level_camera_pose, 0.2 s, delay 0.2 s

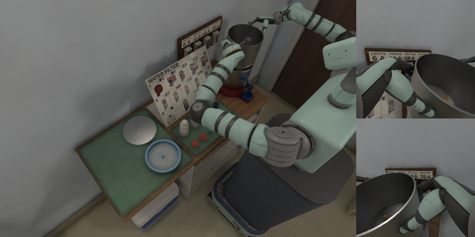R 395 707 1016, -60 58 -56, -68 0 73, 79, tips 7 -7 103, 16 87 105, 3 81 105. L 275 708 903, 59 58 56, 68 1 -73, 81, tips 10 12 102, 16 -89 103, 3 -84 105. Base. Camera 1870, 0 83 55, 100 0 0
R599677504440558444432500573079t500500500i500500500m500500500 L569677476559558556568501427081t500500500i500500500m500500500 B500500500

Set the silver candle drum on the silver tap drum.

R598677503440558444432500573064t506510502i502496501m500499500 L569677476560557556568500427072t506490504i501508502m500502501 B500488500
